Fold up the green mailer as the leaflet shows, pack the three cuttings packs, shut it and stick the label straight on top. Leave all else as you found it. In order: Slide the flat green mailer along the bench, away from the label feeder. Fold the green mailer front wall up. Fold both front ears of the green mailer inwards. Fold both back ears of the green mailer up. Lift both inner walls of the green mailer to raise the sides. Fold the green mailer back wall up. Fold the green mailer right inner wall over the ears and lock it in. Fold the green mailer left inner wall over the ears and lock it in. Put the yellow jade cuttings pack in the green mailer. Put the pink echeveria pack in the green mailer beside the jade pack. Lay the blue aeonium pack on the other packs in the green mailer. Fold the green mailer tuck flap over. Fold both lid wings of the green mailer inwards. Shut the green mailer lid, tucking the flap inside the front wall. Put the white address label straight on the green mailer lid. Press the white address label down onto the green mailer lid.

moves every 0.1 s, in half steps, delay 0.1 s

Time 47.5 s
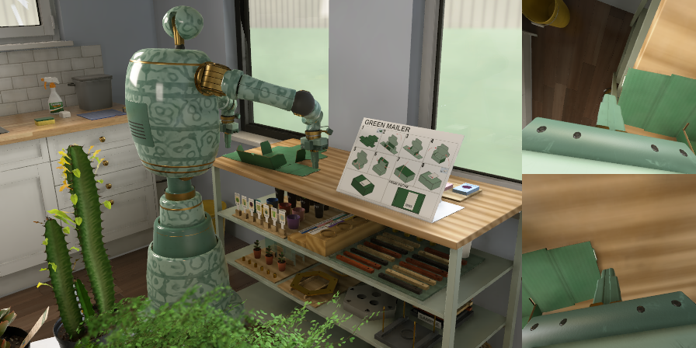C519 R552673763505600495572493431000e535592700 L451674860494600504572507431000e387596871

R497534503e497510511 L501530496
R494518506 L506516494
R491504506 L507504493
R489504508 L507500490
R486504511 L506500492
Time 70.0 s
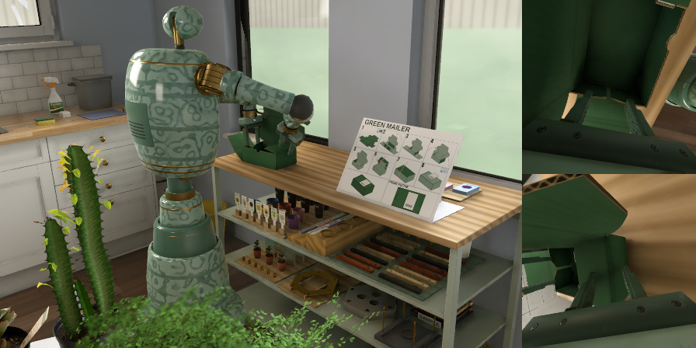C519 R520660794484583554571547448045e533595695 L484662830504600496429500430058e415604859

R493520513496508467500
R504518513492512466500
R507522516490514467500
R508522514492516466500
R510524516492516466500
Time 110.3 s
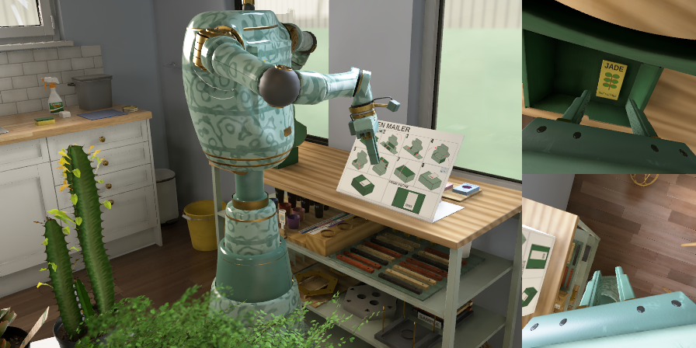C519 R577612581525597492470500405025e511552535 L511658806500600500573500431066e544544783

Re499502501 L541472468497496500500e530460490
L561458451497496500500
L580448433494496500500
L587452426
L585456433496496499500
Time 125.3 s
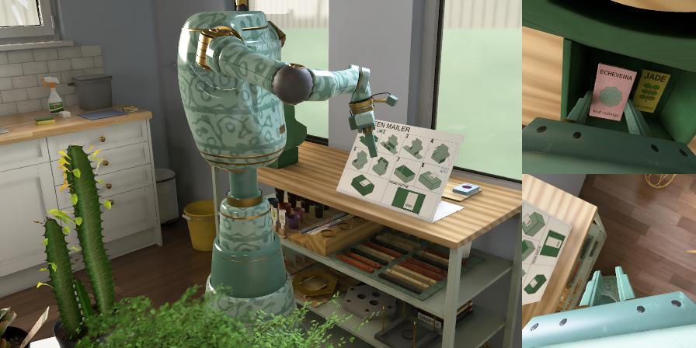C519 R579612599525597495481500402025e519552546 L496670820500600499571499430055e467594756

L501540499501502501509
L497520497
hold
hold
hold
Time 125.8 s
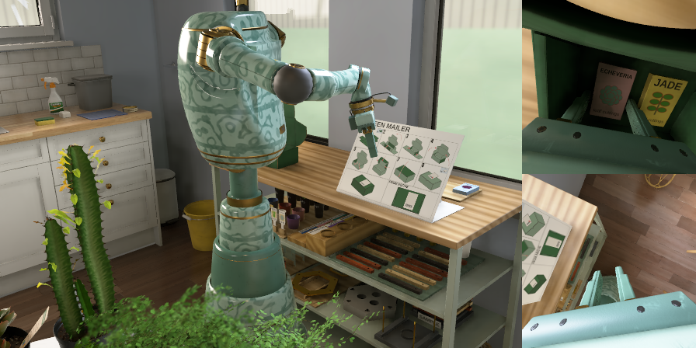C519 R579612599525597495481500402025e519552546 L496677820500600500570500429064e471596757

hold
L500464500
L500428500
L499414499e465480495
L503416497500498500505e469482497
L517436478e475488488
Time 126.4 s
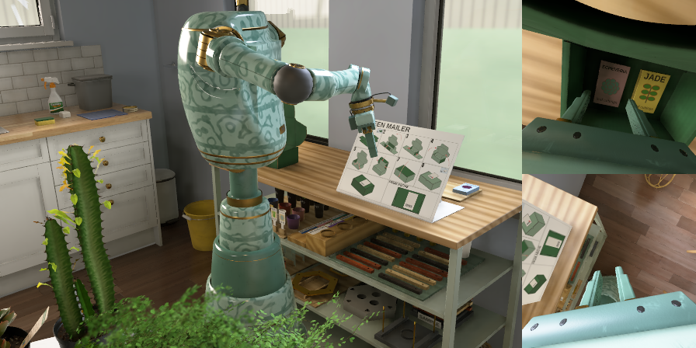C519 R579612599525597495481500402025e519552546 L496665820500600501570501429064e466593756

L536452454500498500500
L550456437501496499500
L557452430501494499500
L561446431501494499500
L567442437500494500500e499496504
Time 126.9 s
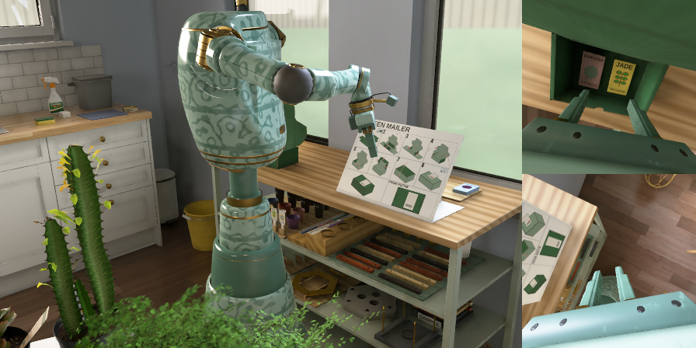C519 R579612599525597495481500402025e519552546 L506650808500600503573502432069e460591750

L573440445500494500500e508494526
L578440454500494500500e514486545
L581440462500494500500e526478564
L586444471500494500500e540472578
L593452484499494499500e559470585
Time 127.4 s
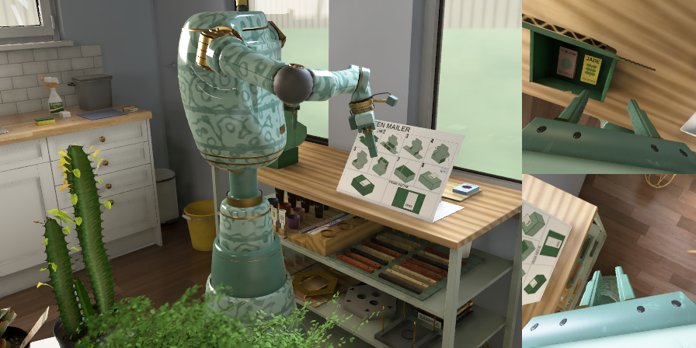C519 R579612599525597495481500402025e519552546 L526634794500600505577503436069e462588759

L599462495499494499500e574474581
L603478508499494499500e589482570
L603494516499494499500e597492553
L600512522499494499500e597504533
L600526525499494499500e597512516
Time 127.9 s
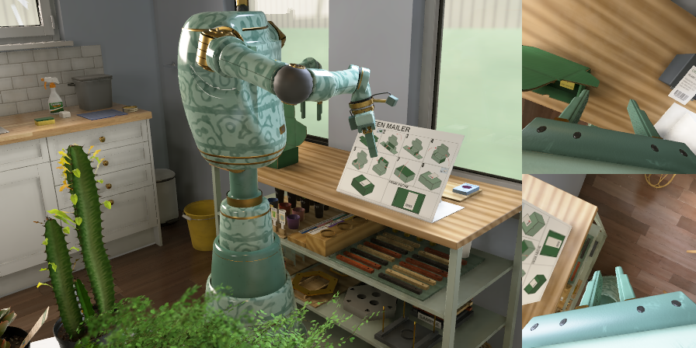C519 R579612599525597495481500402025e519553546 L553626794500600504580503441069e483582779

L596540526499494499500e596518504
L592550525499494499500
L585560523497494497500
L579566520497494497500
L571564518497494497500
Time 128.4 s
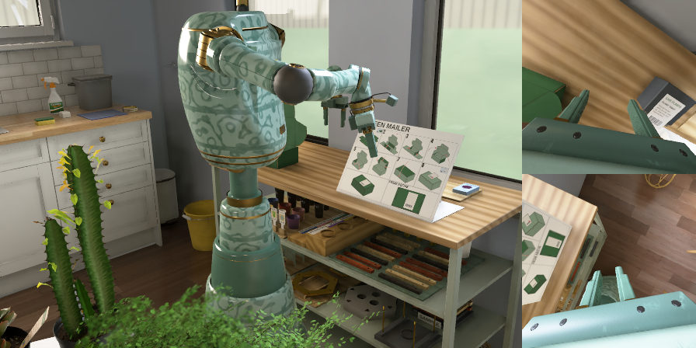C519 R579612599525597495481500402025e519552546 L579638801499600502584502446069e509586781

L558552513499496499500
L532530507
L510510501500500497500
L501502499
hold
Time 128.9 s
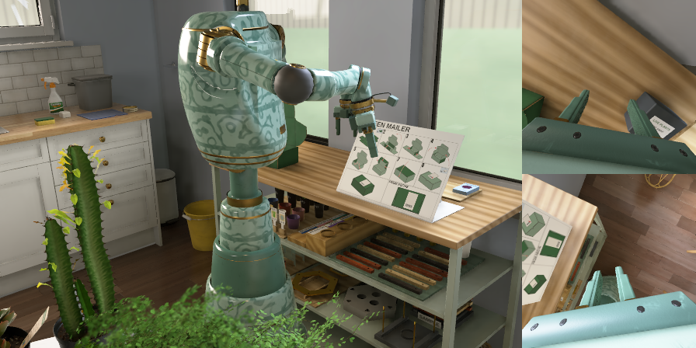C519 R580612599525597495481500402025e519552546 L591649805499600500586500449069e524587777

hold
hold
hold
hold
L499502499
hold
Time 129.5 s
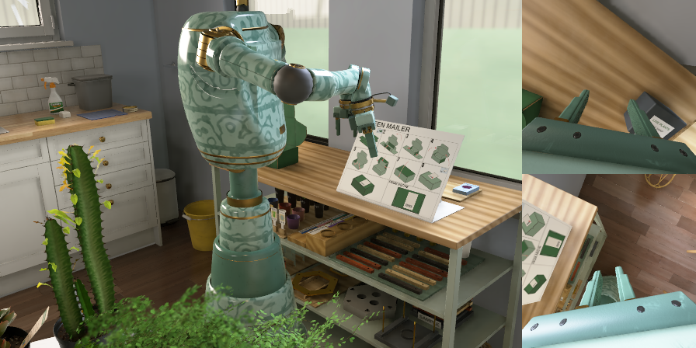C519 R579612599525597495481500402025e519552546 L591649805500600500586500449069e524587777

hold
hold
B501499499
B505497497
B510495494
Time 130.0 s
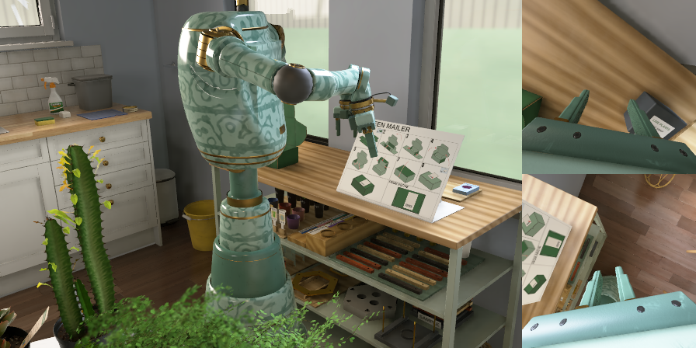C519 R579612598525597495481500402025e519552546 L591649804500600500586500449069e524587777

B514492491
B519489487
B523487485
B525485483
B527483482
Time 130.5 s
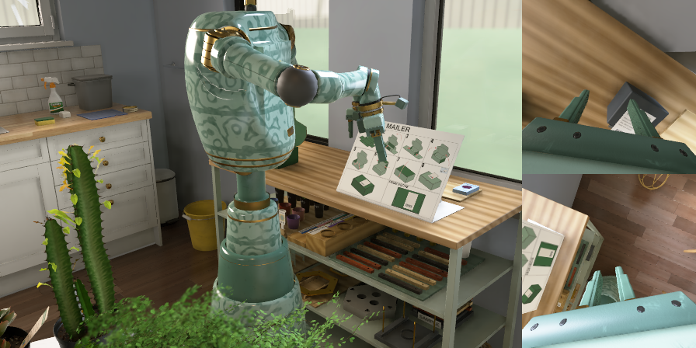C519 R584612586525597494476500403025e521552537 L605649791500600500583500445069e535587768

B529483481
B529483481
B529483481
B527484482
B525485484
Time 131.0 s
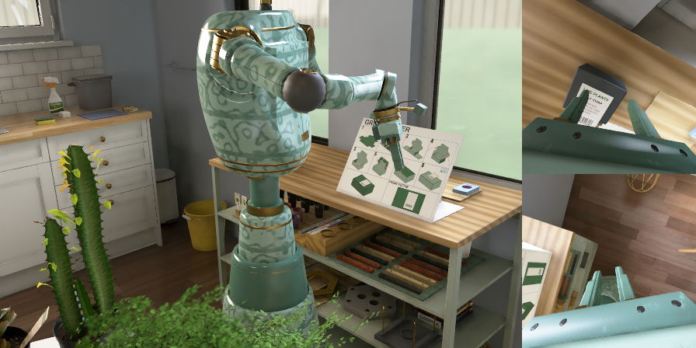C519 R590612564524597492469500405025e524552521 L626649767500600500579500439069e554587750

B522487486
B518490488
B513492491
B508495494
B504498497
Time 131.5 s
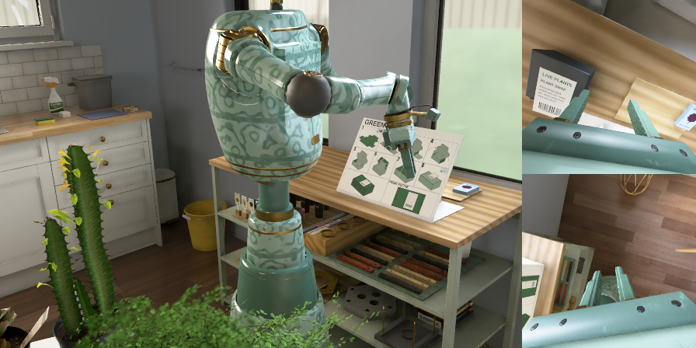C519 R593612551524597491465500406025e525552509 L638649752500600500576500435069e567587736

B503499498
B506498496
B511496493
B516494490
B520492487
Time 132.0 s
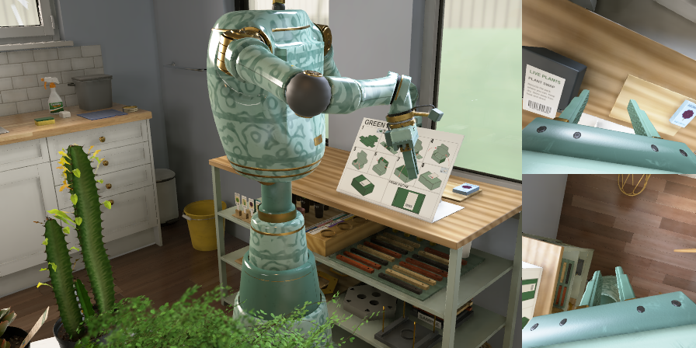C519 R594612547524597490463500407025e525552506 L643649747500600500575500434069e571587733

B524490485
B526489483
B528489482
B529489481
B529489481
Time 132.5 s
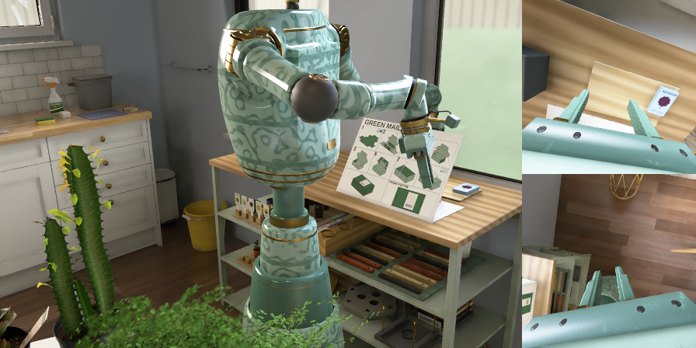C519 R598612530523597489458500409025e527552494 L659649726500600500571500429069e586587718

B529489482
B527489483
B525490484
B522491486
B518493488
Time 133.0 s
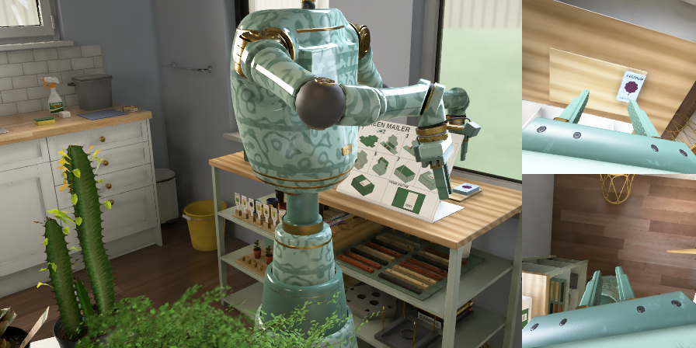C519 R602612511523597488452500412025e528552481 L676649704500600500566500425069e603587700

B513495491
B509497494
hold
hold
hold
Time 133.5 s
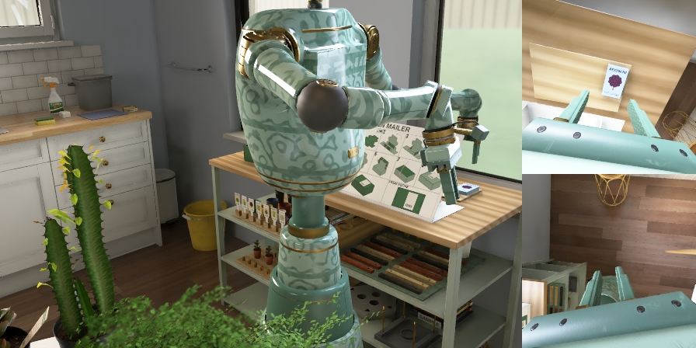C519 R603612505522597487450500414025e529552475 L681649696500600500564500423069e609587692

hold
hold
hold
Le501480518
Le507456538
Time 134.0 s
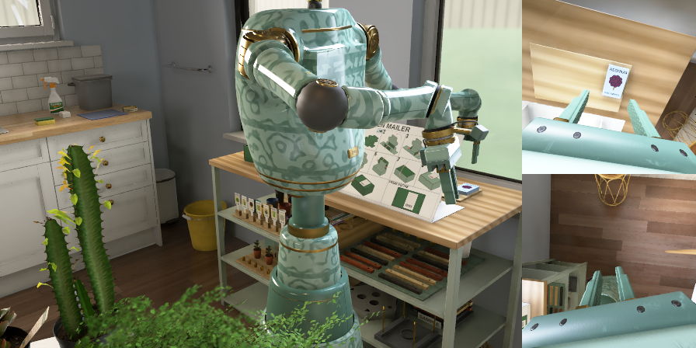C519 R603612505522597487450500414025e529552475 L681649696500600500564500423069e609587692

Le512440544
Le517436540
Le521434533
Le524434524
Le527436516
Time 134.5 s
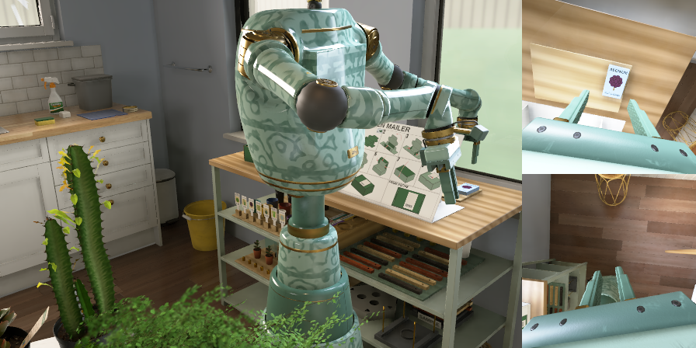C519 R603612505522597487450500414025e529553475 L681649696500600501564500423069e613572702

L499498501e528442509
L499498501e518464504
Le507486501
hold
hold
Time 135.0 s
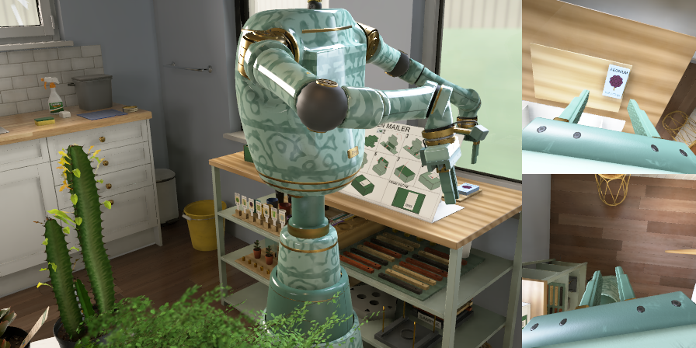C519 R603612505522597487450500414025e529553475 L681649696500600500564500423069e618560704

hold
L501524493
L503552486
L503572477
L504578476
L503570480
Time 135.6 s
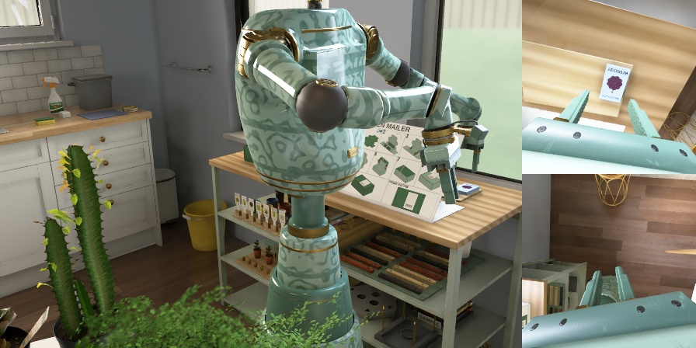C519 R603612505522597487450500414025e529553475 L682659694500600500564500423069e618570699

L503556489
L501548496
L499542499
L500526500
hold
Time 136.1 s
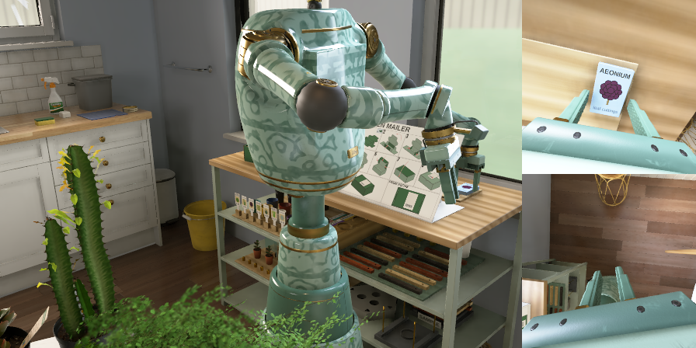C519 R603612505522597487450500414025e529553475 L682675691500600500564500423069e621582687

hold
L499498501500500500497
hold
L500498500500500500497
hold
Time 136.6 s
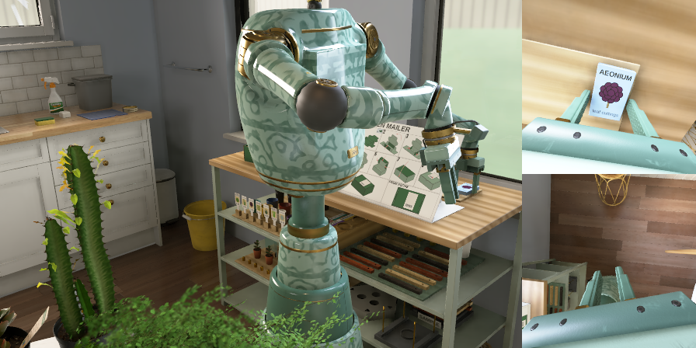C519 R603612505522597487450500414025e529553475 L682676691500600500564500423066e621583686

L500500500500500500497
hold
L499500499500500500497
hold
L499498501500500500497
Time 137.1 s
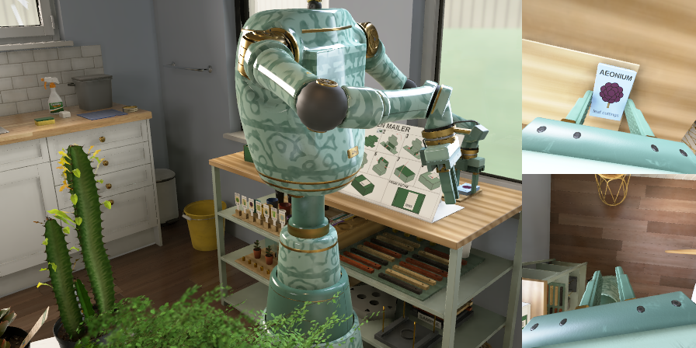C519 R603612505522597487450500414025e529553475 L682676691500600500564500423057e621583686

hold
L500498500500500500497
hold
hold
hold
R501488496496474501497 L499486501
